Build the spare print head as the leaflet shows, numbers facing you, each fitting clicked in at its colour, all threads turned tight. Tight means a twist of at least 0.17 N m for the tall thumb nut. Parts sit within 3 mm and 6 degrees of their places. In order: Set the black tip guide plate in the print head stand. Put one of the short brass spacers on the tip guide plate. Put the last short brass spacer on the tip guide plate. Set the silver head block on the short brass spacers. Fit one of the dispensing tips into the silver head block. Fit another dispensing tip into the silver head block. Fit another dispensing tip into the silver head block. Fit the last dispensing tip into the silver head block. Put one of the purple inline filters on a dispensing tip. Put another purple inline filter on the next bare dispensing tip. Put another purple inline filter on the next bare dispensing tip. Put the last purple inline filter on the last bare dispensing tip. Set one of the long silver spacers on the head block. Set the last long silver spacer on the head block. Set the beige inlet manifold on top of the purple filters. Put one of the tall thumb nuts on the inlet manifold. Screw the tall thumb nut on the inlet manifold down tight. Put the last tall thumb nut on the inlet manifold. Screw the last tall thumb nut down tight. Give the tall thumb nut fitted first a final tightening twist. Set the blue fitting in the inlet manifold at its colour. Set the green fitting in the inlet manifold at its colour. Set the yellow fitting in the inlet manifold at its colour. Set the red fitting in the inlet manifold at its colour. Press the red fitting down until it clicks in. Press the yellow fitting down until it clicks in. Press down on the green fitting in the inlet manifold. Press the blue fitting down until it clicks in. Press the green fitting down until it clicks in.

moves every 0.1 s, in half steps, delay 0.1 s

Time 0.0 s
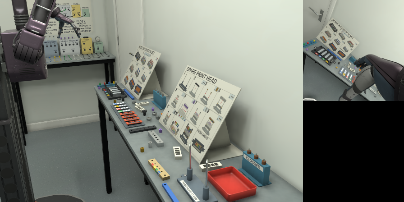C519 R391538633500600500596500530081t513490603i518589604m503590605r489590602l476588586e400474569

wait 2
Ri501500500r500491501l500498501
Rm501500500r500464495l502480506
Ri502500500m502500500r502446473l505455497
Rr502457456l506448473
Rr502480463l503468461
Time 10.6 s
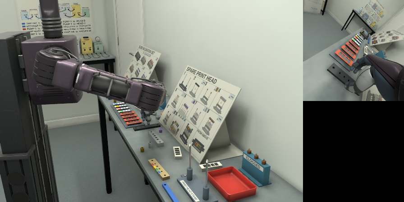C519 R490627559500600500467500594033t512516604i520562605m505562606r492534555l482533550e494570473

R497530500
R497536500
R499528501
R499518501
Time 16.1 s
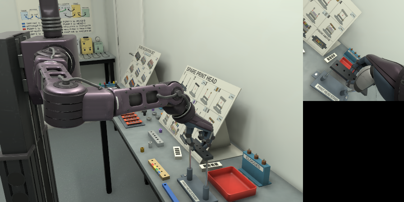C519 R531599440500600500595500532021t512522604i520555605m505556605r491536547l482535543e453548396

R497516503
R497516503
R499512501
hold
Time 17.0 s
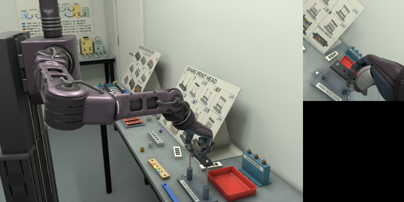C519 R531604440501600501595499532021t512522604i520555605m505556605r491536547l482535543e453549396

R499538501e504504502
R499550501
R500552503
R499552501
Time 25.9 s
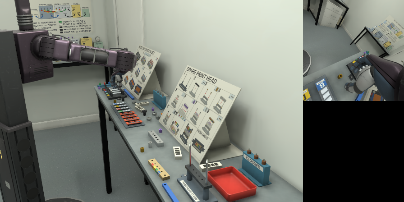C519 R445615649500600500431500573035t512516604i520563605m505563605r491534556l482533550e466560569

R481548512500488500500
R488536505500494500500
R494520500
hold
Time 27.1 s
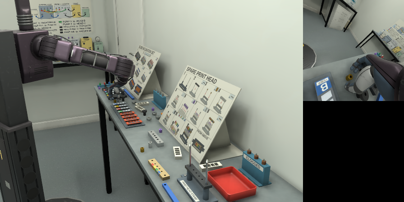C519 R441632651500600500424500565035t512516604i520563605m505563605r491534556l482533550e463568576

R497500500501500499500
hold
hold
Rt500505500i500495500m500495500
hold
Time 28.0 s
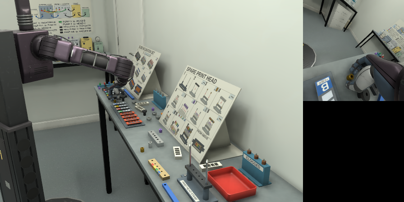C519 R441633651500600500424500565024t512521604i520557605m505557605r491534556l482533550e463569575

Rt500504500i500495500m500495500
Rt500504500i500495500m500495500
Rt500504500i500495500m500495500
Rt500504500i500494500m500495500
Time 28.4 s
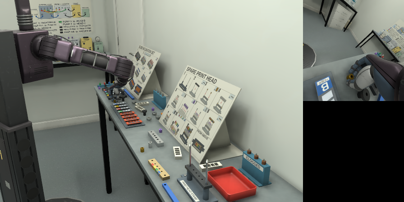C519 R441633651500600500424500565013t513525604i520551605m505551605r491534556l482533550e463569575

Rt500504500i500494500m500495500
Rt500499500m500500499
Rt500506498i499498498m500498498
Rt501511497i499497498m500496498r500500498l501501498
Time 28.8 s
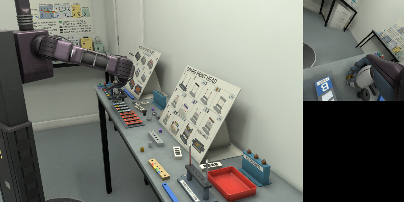C519 R441633651500600500424500565009t512525605i521546606m505548605r491534556l482533550e463569575

Rt502513496i499497498m500495498
Rt501509498i499497499m500496499r500500497
R499488499i499496499m499496498l500500498
R500472500r500500498
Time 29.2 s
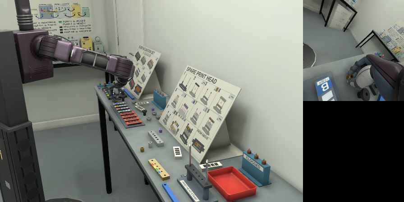C519 R441633651500600500424500565007t513528604i520547605m506548605r491534554l482534548e463569575

R506450495500506500500t501508497m499495498r500500498l500500498
R516432488500518500500
R526424481500528500500t501509497i498495498r500500498l500501498
R532424479500536500500r500500498e514454450
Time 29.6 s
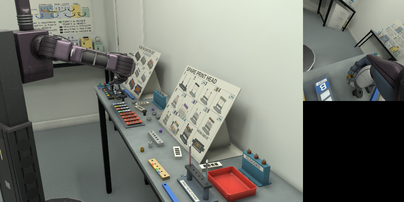C519 R443625650500600500427500568007t513528604i521547606m505548605r492534551l482534546e465565572

R534430477500540500500t501510497i498494498r500500498l500501498e511452450
R534432477500542500500t501511497m500495498r500501498
R532436479500540500500i499494497l500501498
R532438479500540500500
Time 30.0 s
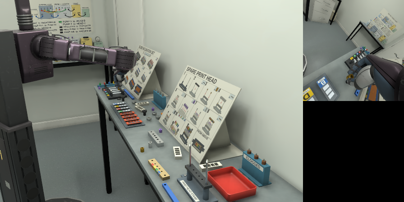C519 R450611646500600500447500585007t513528604i520547606m505548605r492534549l482535544e467556563

R532440479500538500500r500501499
R531444477500534500500
R528450480500526500500
R523458484500520500500
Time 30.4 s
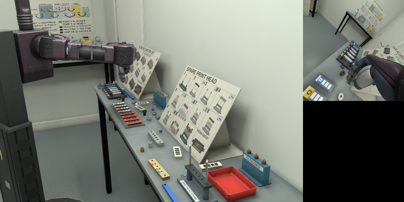C519 R457599642500600500470500595006t513528604i520547605m505547605r492535548l481535543e467550554

R515470489500512500500
R506484495500506500500
hold
hold
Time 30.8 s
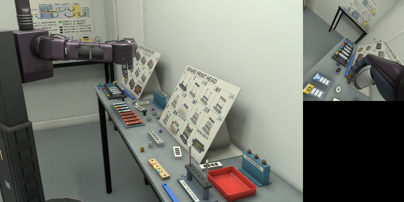C519 R460593639500600501479499598006t513528604i520547605m505548605r492535547l481535542e467548551

hold
B500498498
B499493492
B498485484
B496477475
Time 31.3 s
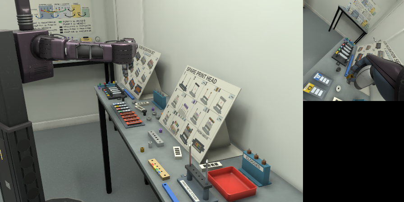C519 R461593638500600500480500598006t513528604i520547605m505548605r492535547l481535542e467548549

B495470466
B494463459
R499498499 B493457452
B491452446
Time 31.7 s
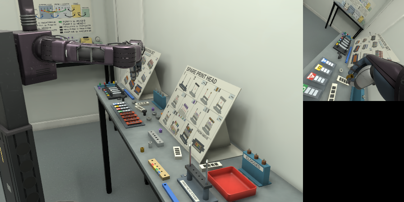C519 R475593617500600500489500599006t513528604i520547605m505548605r492535547l481535542e471548528

B490448440
Rt500511496i499494498m500494497r500501499 B489444437
B489441433
B488439432
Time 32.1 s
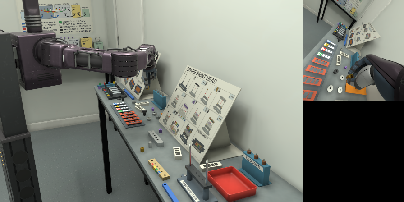C519 R493593577500600500507500600006t513528604i520547605m505547605r492535547l481535542e474548490

B488439431
B488439431
B488442433
B489444436
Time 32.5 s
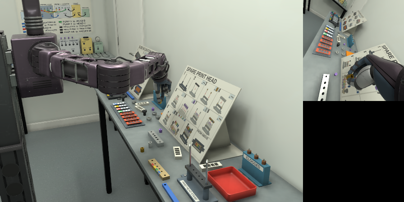C519 R505593526500600500527499596006t512528604i520547605m505547605r492536547l481535542e469548445

B490447440
B491452446
B492456451
B494462457
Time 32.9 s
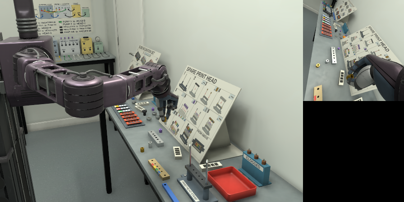C519 R507593480500600500544499590006t512528604i520547605m505547605r492536547l481535542e457548406

B495469465
B496476473
B497483481
B499491490
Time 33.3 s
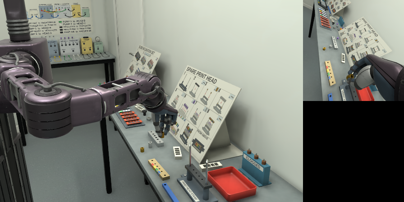C519 R504593452501600501553499585006t512528604i520547605m505547605r492536547l481535542e447548384

hold
hold
hold
hold
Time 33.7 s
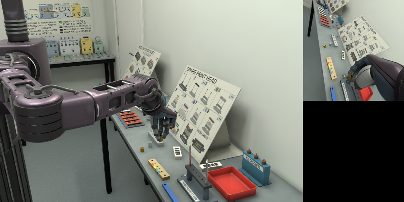C519 R503593448501600500555500584006t512528604i520547605m505547605r492536547l481535542e445548381

hold
R515496489500508500500
R533492480500516500500
R549490471500526500500
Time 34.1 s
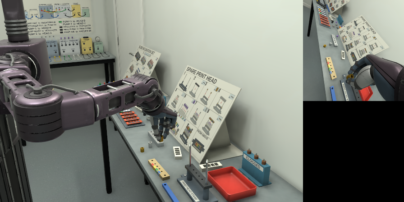C519 R504593447500600500556499583006t512528604i520547605m505547605r492536547l481535542e445548381

R555490466500534500500
R557488461500540500500
R557488461499542499500
R555490463499542499500
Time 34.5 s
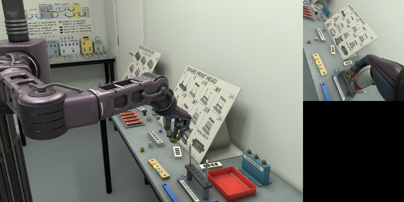C519 R515591440500600501572500569006t512528604i520547605m505547605r492536547l481535542e447547382

R555492463499542499500
R554496464500538500500
R552502465500534500500
R548512470500528500500
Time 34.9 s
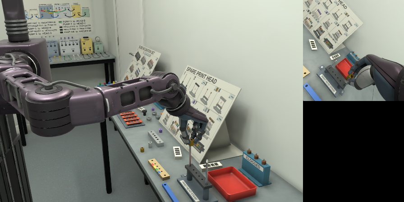C519 R526590433500600500588500547006t512528604i520547605m505547605r492536547l481535542e450547385

R539522475499520499500
R523528484499512499500
R510528493
R501518499
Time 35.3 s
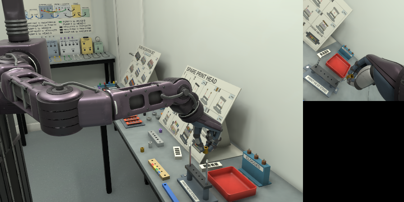C519 R534594428500600500594500534006t512528604i520547605m505547605r492536547l481535542e453548388

hold
hold
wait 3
R497496503
hold
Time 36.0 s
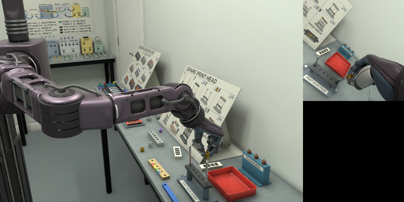C519 R535596427500600500594500533006t512528604i520547605m505547605r492536547l481535542e453550388

hold
hold
R498500504497500497500e499494499
R500502506496500493500e497494497
R498506507
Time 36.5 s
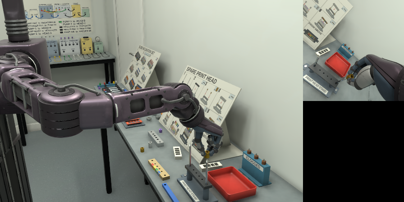C519 R535596427501600499594499533006t512528604i520547605m505547605r492536547l481535542e453549388

R498512504497500497500
R497516503
R499518501
R499524501
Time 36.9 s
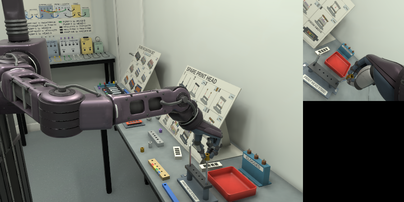C519 R535599428503600498594497533006t512528604i520547605m505547605r492536547l481535542e453549388

R499532501
R497546503
R497556503t502511497i498494498
R499560501
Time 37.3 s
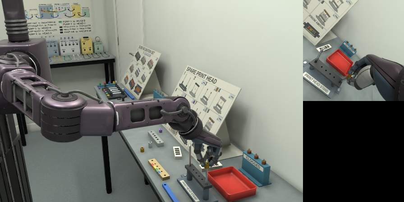C519 R535606428503600498594497533006t512528604i520547605m505547605r492536547l481535542e453552388

R499558501
R499548501
R497534503
R497516503
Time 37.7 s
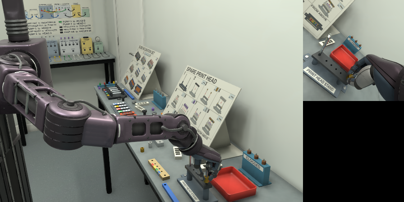C519 R535617428503600498594497533006t513528604i520547605m505547605r492536547l481535542e454557390

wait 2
R499500501
hold
Rt500506498i499497499m500497498
Rt499500500i500500501m500500501
Rt500498500i500502500m500502500
Rt500496500i500504500m500504500
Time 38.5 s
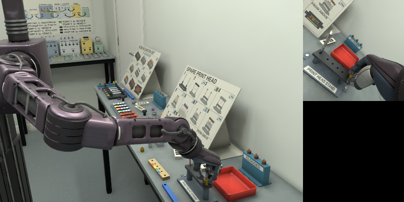C519 R535618428504600498594497533008t513527604i520548606m505548606r492536547l481535542e454558390

Rt500491500i501512499m500512499r500500501l500500501
Ri500512499m500512500r500498505l501497503
Rt500496500i500508500m500507500r500499504l500499503
Ri500502500r500498504l500498505
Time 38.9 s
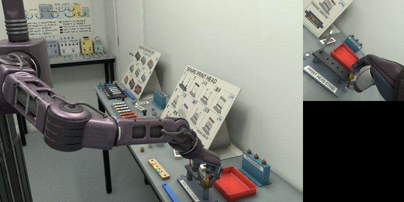C519 R535618428503600498594497533027t512519604i520559605m505559605r492535549l482534544e454558390

Rr500499504l500499504
Rr500499504l500500503
Rr500501503l501500501
Rr500500501l501500501
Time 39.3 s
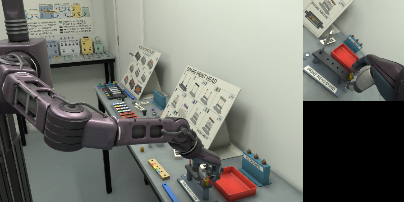C519 R535618428503600498594497533028t513519604i520560605m505560605r492534555l482533549e454558390

R499488501r500500501
R499470501l500500501
R499446501
R497426503e495464488
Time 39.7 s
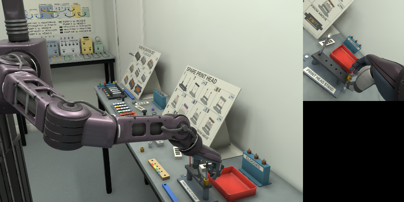C519 R535615428504600498594497533028t513519604i520560605m505560605r492534555l482533550e454557390

R497416503
R497420503
R493434507
R483446511500498500500
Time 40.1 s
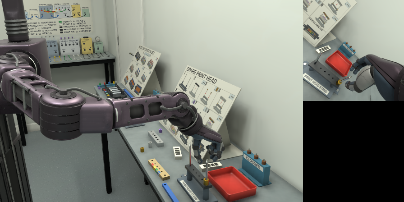C519 R535600428504600498594497533028t513519604i520560605m505560605r492534556l482533550e453551388

R465462527500492500500
R444476546500480500500
R429490562499470501500
R425500572500462503500
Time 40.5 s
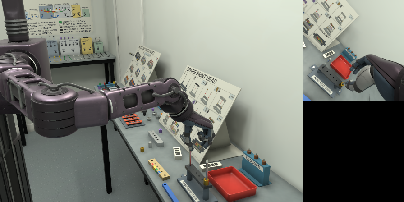C519 R527593434504600498591497541028t513519604i520560605m505560605r492534556l482533550e451548385

R429510576500460503500
R436516575501458501500e501502501
R442518572501458501500
R446518571500458503500
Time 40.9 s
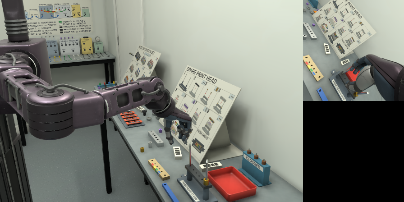C519 R514595447504600499577498564028t513519604i520560605m505560605r492534556l482533550e449549384

R449520569500458503500
R453522567500458503500
R456524567500458503500
R457524569500458500500
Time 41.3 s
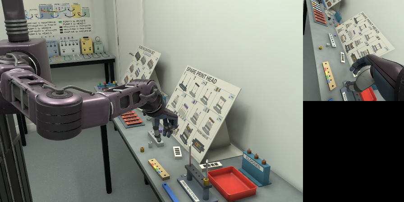C519 R504599460502600499556499583028t513519604i520560605m505560605r492534556l482533550e452550387

R459526570500458500500
R462528571501460501500
R463530572500460503500e536514543
R464532573500458503500
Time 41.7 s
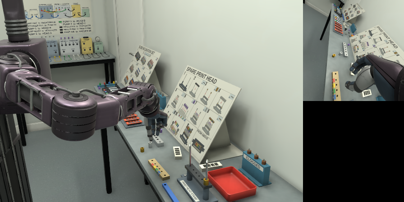C519 R497605473502600500532500595028t513519604i520560605m505560605r492534556l482533550e457554393

R464534576499458501500
R465540581500460500500
R467544582500460500500
R472550582501462501500
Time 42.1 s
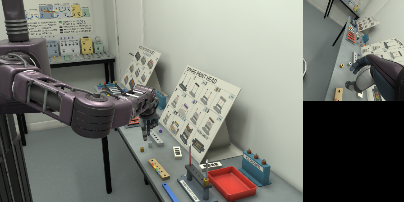C519 R490612488501600500504500600028t513519604i520560605m505560605r492534556l482533550e465558403

R478552574500468503500
R485550560500478500500
R490544542500486500500
R493534525
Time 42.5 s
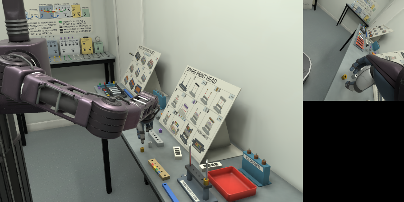C519 R486622501500600500484500599028t513519604i520560605m505560605r492534556l482533550e470565417

R495524513
hold
hold
hold
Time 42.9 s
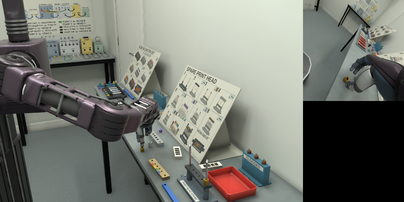C519 R486626503500600500483500599028t513519604i520560605m505560605r492534556l482533550e470569420

R503514503e501500504
R504528504500502497500
R501534504
R499528501
R499516501500500500500
